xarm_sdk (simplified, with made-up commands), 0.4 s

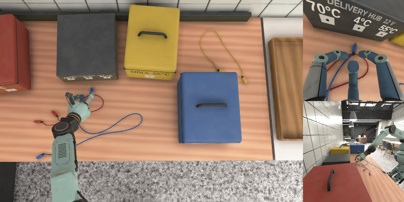R 607 460 38, 69 13 -71, 13 -99 -6, 29, tips 0 -24 140, 20 11 147, 18 -11 95. Base. Camera 512 119 1192, 17 6 -98, 41 -91 2
arm.set_servo_cartesian([606.8, 459.6, 37.8, -175.4, -44.8, 4.5])
arm.set_gripper_position(173)
arm.move_thumb(0.0, -23.6, 139.9)
arm.move_index(20.1, 11.3, 146.7)
arm.move_middle(17.7, -10.7, 95.4)
base.move(0.0, 0.0, 0.0)

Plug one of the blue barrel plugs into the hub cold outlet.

arm.set_servo_cartesian([606.6, 459.9, 40.0, -175.5, -44.7, 4.5])
arm.move_index(20.5, 11.4, 146.3)
arm.move_middle(17.8, -10.8, 95.7)
base.move(0.1, 0.0, 0.0)
